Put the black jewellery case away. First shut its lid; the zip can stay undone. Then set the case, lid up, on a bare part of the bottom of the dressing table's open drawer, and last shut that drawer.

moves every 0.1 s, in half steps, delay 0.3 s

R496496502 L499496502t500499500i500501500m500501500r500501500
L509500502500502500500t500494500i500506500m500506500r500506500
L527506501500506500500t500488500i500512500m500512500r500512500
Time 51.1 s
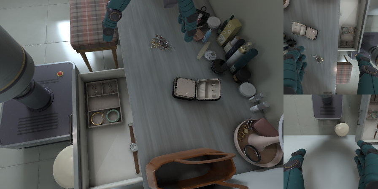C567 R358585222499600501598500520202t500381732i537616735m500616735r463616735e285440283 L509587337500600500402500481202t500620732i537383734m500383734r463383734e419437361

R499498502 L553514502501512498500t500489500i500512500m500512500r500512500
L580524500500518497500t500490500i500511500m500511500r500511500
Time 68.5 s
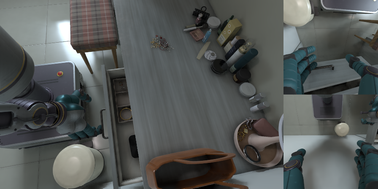C567 R358585222499600501598500520202t500381732i537616735m500616735r463616735e285440283 L448688299522594526477479595120t500576732i537428734m500427734r463428734e399502248

L599496518
L583494516498498493500
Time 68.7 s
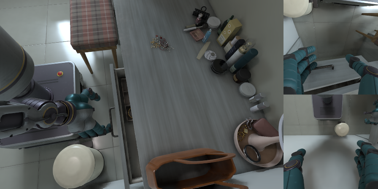C567 R358585222499600500598500520202t500381732i537616735m500616735r463616735e285439283 L459689301527593527476479595120t500576732i537428734m500427734r463428734e398508246

L562494512
L543494507
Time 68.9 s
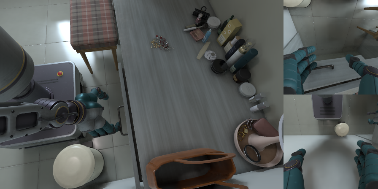C567 R358585222499600501598500520202t500381732i537616735m500616735r463616735e285439283 L469689303530591528475479595120t500576732i537428734m500427734r463428734e401511245

L538494507
L533494506
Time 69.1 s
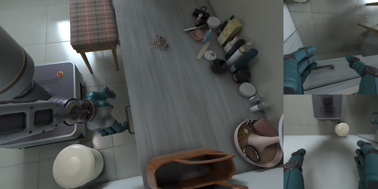C567 R358585222499600501598500519202t500381732i537616735m500616735r463616735e285439283 L476689304530591528475479595120t500576732i537428734m500427734r463428734e408512248

L531492507
L520492504
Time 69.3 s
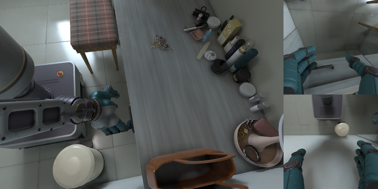C567 R358585222499600501598500520202t500381732i537616735m500616735r463616735e285439283 L481689305531591528475480595120t500576732i537428734m500427734r463428735e412512249

L519492502r500497501
Lr500496501
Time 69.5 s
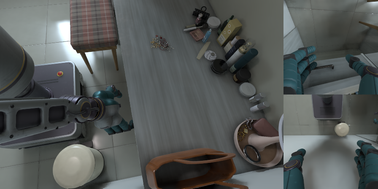C567 R358585222499600501598500520202t500381732i537616735m500616735r463616735e285439283 L483689306531591527476480595120t500576732i537428734m500427734r463428734e414512250

L514492501
hold
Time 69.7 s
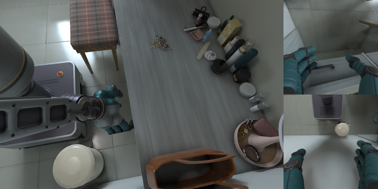C567 R358585222499600501598500519202t500381732i537616735m500616735r463616735e285439283 L484689306531591527478479595120t500576732i537428734m500427734r463428734e415512250

L503492500r500494500
L485492496
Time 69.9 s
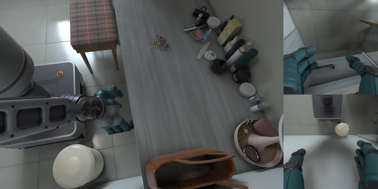C567 R358585222499600501598500519202t500381732i537616735m500616735r463616735e285439283 L484689306532591527479479596120t500576732i537428734m500427734r463429735e414513250

L459490490
L432484486r500496499
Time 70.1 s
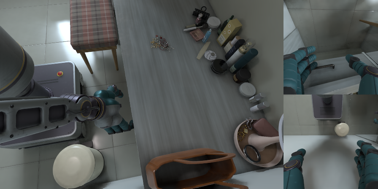C567 R358585222499600501598501520202t500381732i537616735m500616735r463616735e285440283 L484689306532591527479479596120t500576732i537428734m500427734r463429735e414513249

L415470485r500501499
L413458486r500503499
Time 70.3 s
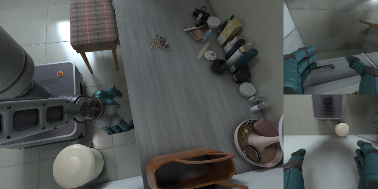C567 R358585222499600501598501520202t500381732i537616735m500616735r463616735e285440283 L483689305532591527477480595120t500576732i537428734m500427734r463425735e412513249

R497496503 L420452487r500503500
L432454489
